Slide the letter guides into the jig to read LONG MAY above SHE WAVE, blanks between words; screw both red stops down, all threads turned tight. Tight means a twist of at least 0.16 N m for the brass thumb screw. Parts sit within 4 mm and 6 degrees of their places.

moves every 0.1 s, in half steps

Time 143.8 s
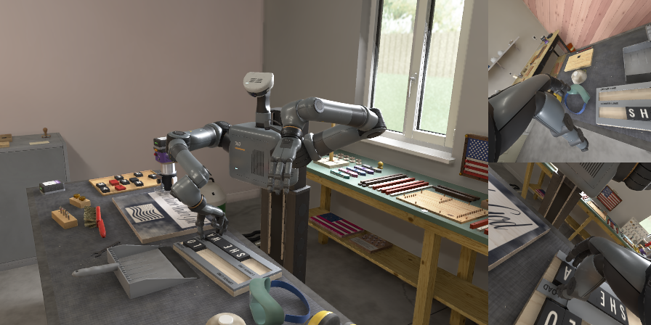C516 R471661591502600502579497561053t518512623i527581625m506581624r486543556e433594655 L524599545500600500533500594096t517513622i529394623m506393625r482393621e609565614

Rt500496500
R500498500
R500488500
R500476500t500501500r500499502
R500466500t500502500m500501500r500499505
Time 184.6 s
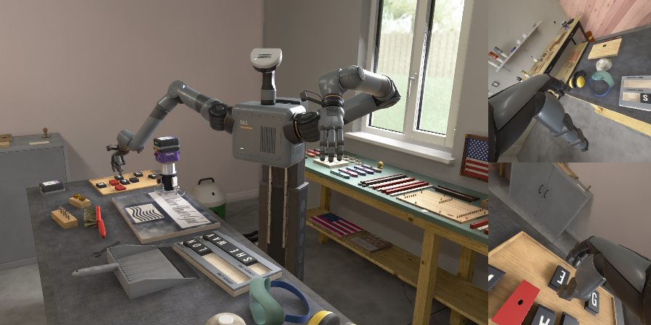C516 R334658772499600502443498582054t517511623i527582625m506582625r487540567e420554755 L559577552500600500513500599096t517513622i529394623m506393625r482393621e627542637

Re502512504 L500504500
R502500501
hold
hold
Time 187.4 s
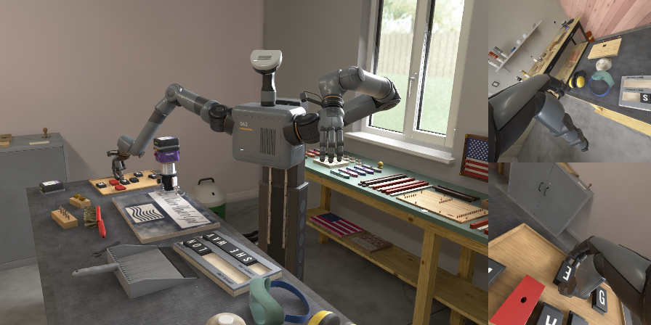C516 R335665772500600503443498582043t517517623i526576625m506576624r487541564e418557753 L559577552500600500513500599096t517513622i529394623m506393625r482393621e627544637

R499460497500498500500r500500497
R499428494500494500500r500500497
R493410478500480500500m500493499r500500497e545466530
R487412455500460500500e546468525
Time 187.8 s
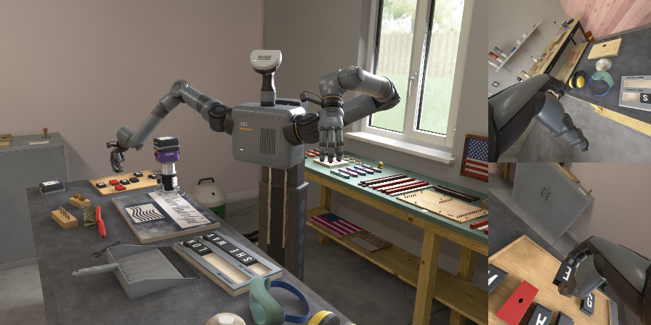C516 R334654771499600503440498580042t517517623i526576625m506576624r487541560e425552758 L558577552500600500513500599096t517513622i529394623m506393625r482393621e627543636

R481428427498438499500t501514498r500501498e541476522
R479448402499420497500e529486517
R483468385499412497500e518492509
R493482377498410499500r500501499
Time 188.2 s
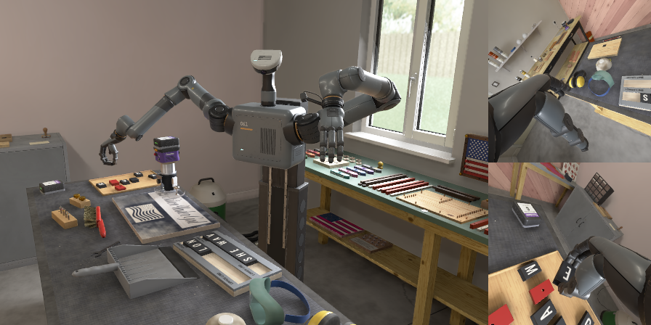C516 R330640754499600502409499542042t517517623i526576625m506576625r487541558e431548762 L559577552500600500513500599096t517513622i529394623m506393625r482393621e627544636

R503488377498412499500
R514492377498416499500
R524496374498418499500
R533498375500420500500
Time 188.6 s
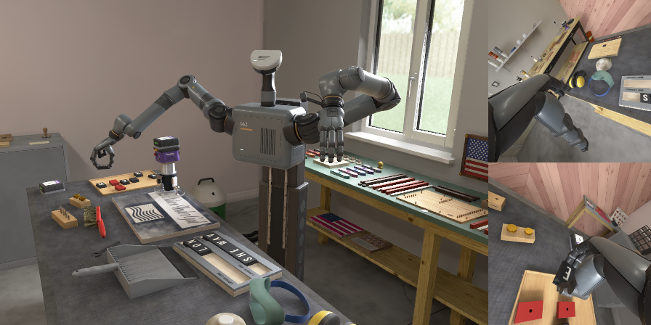C516 R333637724499600501404500472042t517517623i526576625m506576625r486542557e430547760 L559577552500600500513500599096t517513622i529394623m506393625r482393621e627544636

R542500379501424498500
R551502380501428498500
R559504383501430498500
R565508387501430498500
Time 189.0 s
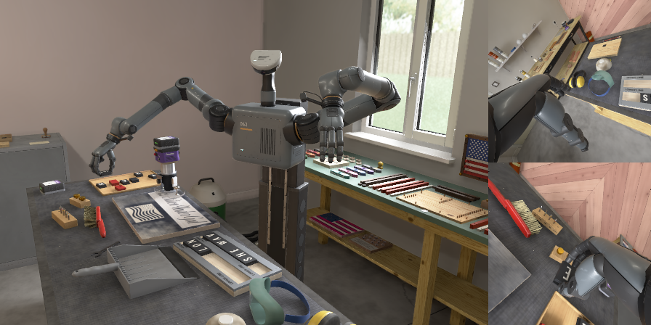C516 R341637702499600501427500431042t517517623i526576625m506576625r486542557e427550759 L559577552500600500513500599096t517513622i529394623m506393625r482393621e627544636

R570508391501432498500
R576510392501432498500
R580510397501434498500
R587510402501434498500
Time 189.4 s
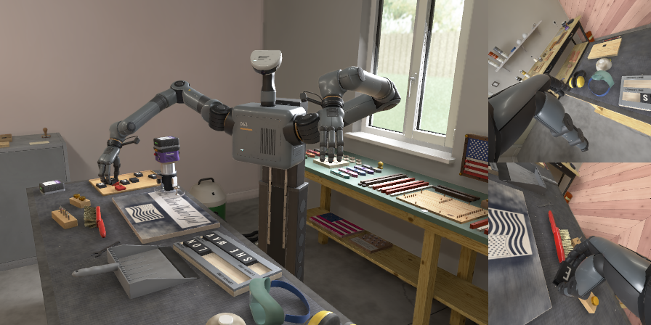C516 R359639676499600501475501403042t517517623i526576625m506576625r486542557e421554755 L559577552500600500513500599096t517513622i529394623m506393625r482393621e627544636

R592510405501434498500
R593512411501434498500
R596512413501434498500
R597512416503434499500
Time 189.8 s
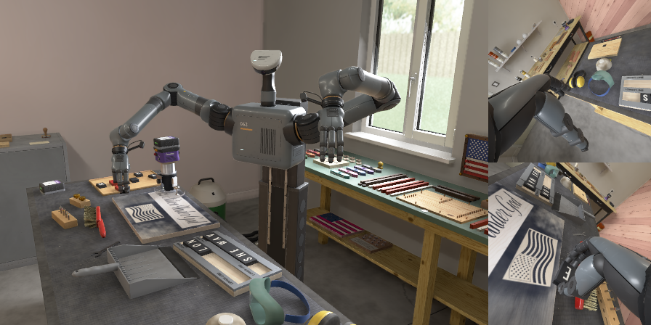C516 R379642656499600502524502403042t517517623i526576625m506576625r486542557e413555746 L559577552500600500513500599096t517513622i529394623m506393625r482393621e627544636

R600510418502432501500
R604510423500432500500e463502425
R606508427500432500500
R606506427500430500500
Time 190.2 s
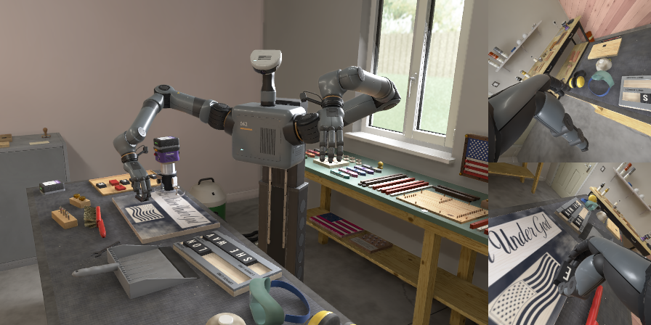C516 R401644639497600501569503427042t517517623i526576625m506576625r486542557e405556730 L558577552500600500513500599096t517513622i529394623m506393625r482393621e627543637

R610508432501428498500
R610506432500428500500e481510391
R609504433502428501500e490510381
R611502434501426503500e500514377
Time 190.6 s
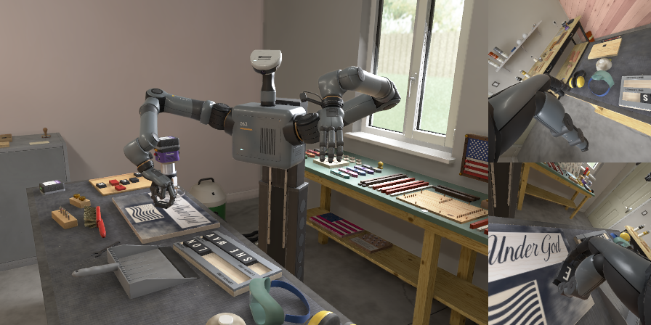C516 R425645625497600501596504473042t517517623i526576625m506576625r486542557e401559707 L558577552500600500513500599096t517513622i529394623m506393625r482393621e627544637

R611502434499426502500e511520375
R612506433498426499500e525522368
R608514435500428500500e540528363
R603528436499432502500e554536368
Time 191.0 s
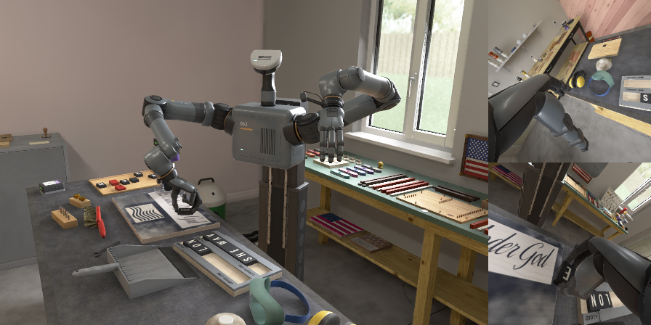C516 R445646612497600499598504522042t517517623i526576625m506576625r486542557e406564679 L559577552500600500513500599096t517513622i529394623m506393625r482393621e627543637

R586540442499442502500e559540390
R568546456498456499500e555540414
R543542471498472499500e541532446
R521534487499486502500e523524472
